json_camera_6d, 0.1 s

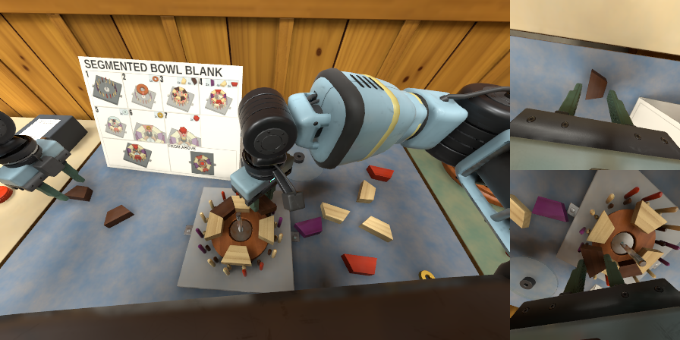R 15 67 406, 0 61 79, -75 52 -41, 33. L -488 46 480, -1 61 79, 15 -78 60, 47. Base. Head -4 53. Camera 457, 0 -61 -80
{"right": {"position": [0.015, 0.067, 0.406], "rotation": [0.663, 0.591, -0.459, -0.748, 0.524, -0.406], "gripper": 0.033}, "left": {"position": [-0.488, 0.046, 0.480], "rotation": [-0.988, -0.126, 0.085, 0.152, -0.782, 0.605], "gripper": 0.047}, "base": [0.000, 0.000, 0.000], "head": [-0.070, 0.920]}

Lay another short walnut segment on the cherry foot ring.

{"right": {"position": [0.015, 0.073, 0.416], "rotation": [0.663, 0.592, -0.458, -0.748, 0.525, -0.406], "gripper": 0.000}, "left": {"position": [-0.488, 0.055, 0.491], "rotation": [-0.990, -0.120, 0.078, 0.143, -0.788, 0.599], "gripper": 0.047}, "base": [0.000, 0.000, 0.000], "head": [-0.067, 0.919]}
